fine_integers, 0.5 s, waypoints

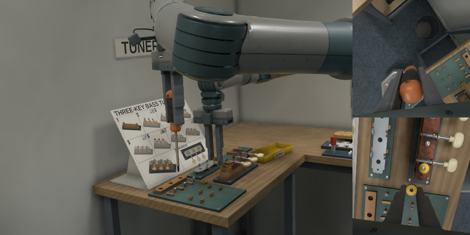R 553 -11 93, -2 -1 -100, -99 14 2, 22. L 503 350 299, -1 0 -100, 80 -59 0, 33. Base. Camera 67 1153 475, 47 -86 -19, -88 -46 -6
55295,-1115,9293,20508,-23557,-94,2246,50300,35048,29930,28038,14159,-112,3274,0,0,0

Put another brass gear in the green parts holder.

58974,8794,2877,20597,-23662,22,0,50269,35037,29971,28031,14155,-117,2289,7,-15,-3
